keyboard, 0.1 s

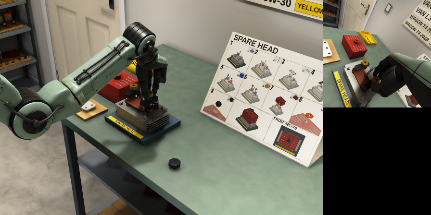R -42 642 1123, -1 100 0, 31 0 95, 21, tips 20 37 148, 31 77 150, 8 78 150, -13 50 68. Base. Camera 785, 0 53 85, 100 0 0

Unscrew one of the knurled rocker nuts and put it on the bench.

> e8 z5 thumb 0 -1 0 index 0 2 0 middle 0 2 0
